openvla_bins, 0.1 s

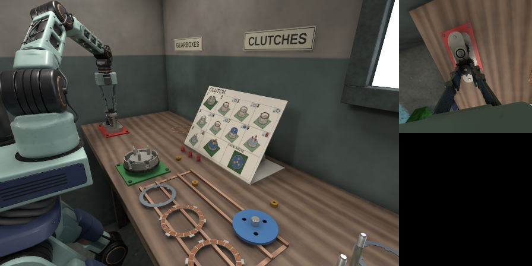R -480 -138 1165, 0 94 35, 85 -19 49, 27. Base. Camera 417, 0 -94 -35

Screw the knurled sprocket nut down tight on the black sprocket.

128 126 127 128 128 128 33 128 128 128
